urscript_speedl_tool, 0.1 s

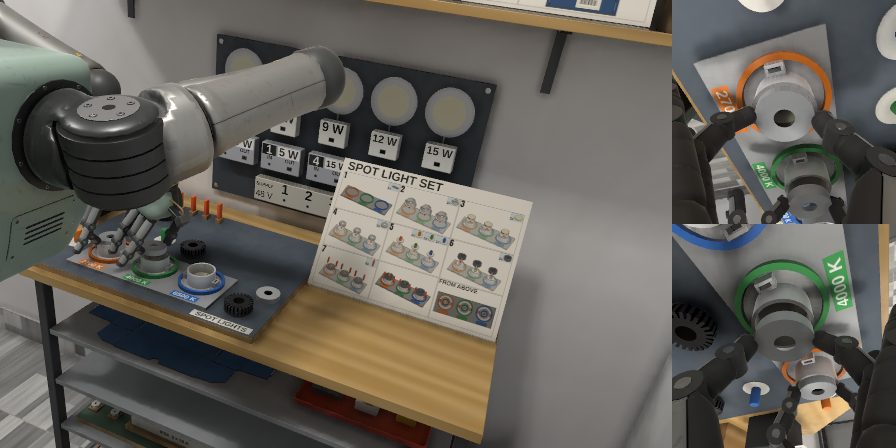R -313 544 986, -15 98 14, -65 1 -76, 44, tips 0 -31 145, 23 88 141, 0 31 146, -23 79 145. L -422 555 1029, 1 100 1, 65 -1 76, 45, tips 0 32 145, 23 -87 141, 0 -30 146, -23 -84 143. Base. Camera 626, 5 41 91, 99 -13 0

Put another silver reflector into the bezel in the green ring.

speedl(in_tool([0.006, -0.004, 0.014, 0.00, 0.00, 0.00]), a=5) # right
rq_move(196) # right
set_thumb([0.000, 0.000, 0.000]) # right
set_index([0.000, 0.000, 0.000]) # right
set_middle([0.000, 0.000, 0.000]) # right
set_ring([0.000, 0.000, 0.000]) # right
speedl(in_tool([0.000, 0.000, 0.000, 0.00, 0.00, 0.00]), a=5) # left
rq_move(195) # left
set_thumb([0.000, 0.042, 0.014]) # left
set_index([0.000, 0.000, 0.000]) # left
set_middle([0.000, -0.048, 0.015]) # left
set_ring([0.000, 0.018, 0.014]) # left
set_base([0.000, 0.000, 0.00])
